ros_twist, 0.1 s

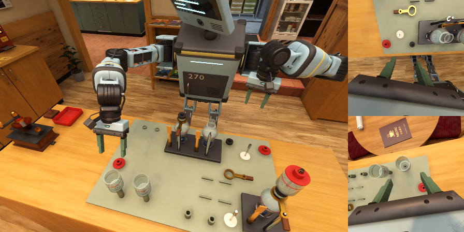R 711 -271 245, 43 2 -90, 4 -100 -1, 74. L 387 231 307, 0 -1 -100, -27 -96 1, 52. Base. Camera 1006 38 750, -71 -18 -68, -24 97 -1

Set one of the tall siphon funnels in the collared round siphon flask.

right_twist: {linear: {x: 0.129, y: 0.016, z: -0.086}, angular: {x: 0.00, y: -0.25, z: -0.14}}
right_gripper: {position: 0.074}
left_twist: {linear: {x: -0.029, y: 0.214, z: 0.011}, angular: {x: 0.00, y: 0.00, z: 0.00}}
left_gripper: {position: 0.052}
cmd_vel: {linear: {x: 0.000, y: 0.000}, angular: {z: 0.00}}
